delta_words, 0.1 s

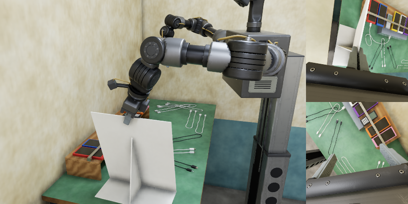R 44 309 1634, -22 93 -30, -80 0 60, 110. L -89 347 812, -31 87 38, 31 -28 91, 3. Base. Camera 732, 0 33 94, 100 0 0

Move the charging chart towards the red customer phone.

R right 0 L left 52 up 2 away 13 ccw 3 close 3 B500500500
